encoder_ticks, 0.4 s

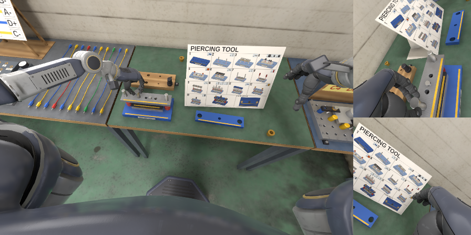R joints 70 63 -54 120 59 -101 27, 431 -300 326, 0 0 -100, 100 0 0, 96, tips 15 -12 123, 21 106 124, 4 106 125, -13 107 122, -28 104 102. L joints 65 83 -108 90 102 -40 -29, 497 247 144, -4 -1 -100, -70 71 2, 15, tips 15 -29 124, 25 -58 126, 7 -59 125, -10 -42 56, -22 -41 51. Torso joints 712. Base. Head 8 62. Camera 97 9 694, 46 7 -88, 14 -99 0
2846,2770,1436,3414,2714,897,2354,96,15,-12,123,21,106,124,4,106,125,-13,107,122,-28,104,102,2792,2993,821,3076,3206,1598,1720,15,15,-29,124,25,-58,126,7,-59,125,-10,-42,56,-22,-41,51,712,0,0,2048,2139,2752

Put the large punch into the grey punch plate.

2846,2770,1436,3414,2715,897,2354,96,15,-12,123,21,106,124,4,106,125,-13,107,122,-28,104,102,2784,2963,793,3053,3195,1626,1702,0,17,-40,121,23,-52,124,6,-55,123,-11,-42,56,-21,-40,52,711,0,0,2048,2139,2752
